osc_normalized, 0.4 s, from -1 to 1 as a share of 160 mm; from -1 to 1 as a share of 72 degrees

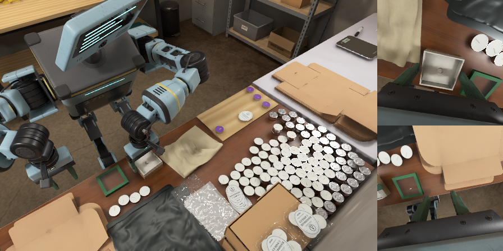R 464 -275 121, 0 -1 -100, 1 -100 1, 50. L 504 -15 41, -1 0 -100, 11 -99 0, 97. Base. Camera 988 -159 789, -53 38 -76, 60 80 -2

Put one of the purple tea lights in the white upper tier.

[0.000, 0.000, 0.000, 0.000, 0.000, 0.000, 0.09, 0.000, 0.000, 0.058, 0.000, 0.000, 0.000, -0.76, 0.000, 0.000, 0.000]
